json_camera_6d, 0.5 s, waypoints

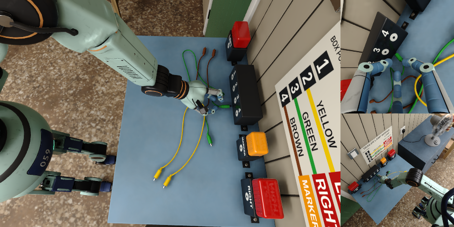R 164 -42 655, 82 20 53, -57 34 75, 26, tips 0 -21 147, 18 10 147, -18 11 147. Base. Camera 628, 0 -39 -92
{"arm": {"position": [0.164, -0.042, 0.655], "rotation": [0.032, 0.918, -0.396, -0.570, 0.342, 0.747], "gripper": 0.026, "thumb": [0.000, -0.021, 0.147], "index": [0.018, 0.010, 0.147], "middle": [-0.018, 0.011, 0.147]}, "base": [0.000, 0.000, 0.000]}

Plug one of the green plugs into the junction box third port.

{"arm": {"position": [0.201, -0.030, 0.675], "rotation": [0.045, 0.916, -0.398, -0.568, 0.351, 0.745], "gripper": 0.026, "thumb": [0.000, -0.022, 0.147], "index": [0.018, 0.010, 0.146], "middle": [-0.018, 0.011, 0.147]}, "base": [0.000, 0.000, 0.000]}
